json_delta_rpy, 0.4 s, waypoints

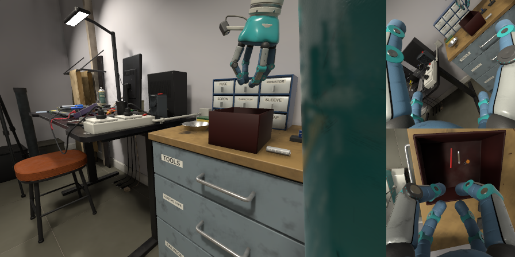R 280 -470 169, 23 -21 -95, -71 -70 -2, 22, tips 0 -18 123, 18 0 123, 0 17 123, -18 0 123. L 432 128 245, -10 -99 -7, -100 10 2, 126, tips 0 73 123, 73 0 123, 0 -73 123, -73 0 123. Head -52 12. Camera 138 -73 136, 61 -77 -21, -78 -62 0

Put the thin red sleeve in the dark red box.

{"done": true}
